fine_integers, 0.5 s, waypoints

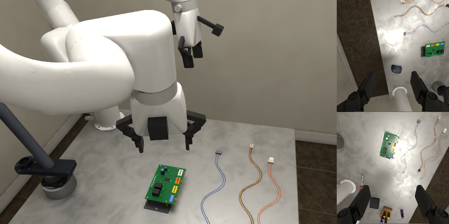R 388 -96 313, -3 15 -99, 99 14 -1, 89. L 416 312 296, 12 -13 -98, -28 -95 9, 73. Camera 500 -514 728, -17 77 -61, 98 15 -10
38836,-9592,31334,-19743,-22771,-1443,8900,41600,31166,29602,29936,-4254,2132,7331

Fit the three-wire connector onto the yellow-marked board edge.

38096,-14683,32686,-19756,-22751,-1438,8900,51683,27974,20817,25547,-13497,4393,2553
